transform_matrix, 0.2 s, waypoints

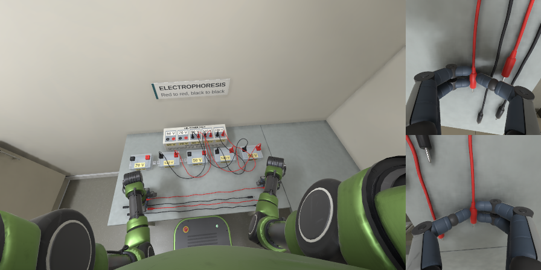R 304 -404 820, 3 0 -100, 100 1 3, 7, tips 0 -13 127, 12 12 130, -12 12 130. L 301 302 821, 8 0 -100, -100 -1 -8, 7, tips 0 12 128, 12 -11 130, -12 -12 130. Base. Camera 101 -7 1776, 55 -5 -84, -9 -100 0
right matrix: -0.013 0.999 0.034 0.304 1.000 0.013 0.003 -0.404 0.002 0.034 -0.999 0.820; gripper: 0.007; thumb: 0.000 -0.013 0.127; index: 0.012 0.012 0.130; middle: -0.012 0.012 0.130
left matrix: 0.014 -0.997 0.079 0.301 -1.000 -0.014 -0.002 0.302 0.003 -0.079 -0.997 0.821; gripper: 0.007; thumb: 0.000 0.012 0.128; index: 0.012 -0.011 0.130; middle: -0.012 -0.012 0.130
base: 0.000 0.000 0.000

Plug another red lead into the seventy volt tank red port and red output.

right matrix: -0.008 0.998 0.058 0.304 1.000 0.008 0.000 -0.404 -0.001 0.058 -0.998 0.840; gripper: 0.000; thumb: 0.000 -0.010 0.126; index: 0.012 0.010 0.129; middle: -0.012 0.011 0.130
left matrix: 0.014 -0.992 0.121 0.301 -1.000 -0.014 0.004 0.302 -0.002 -0.122 -0.993 0.840; gripper: 0.000; thumb: 0.000 0.009 0.127; index: 0.012 -0.008 0.129; middle: -0.012 -0.010 0.129
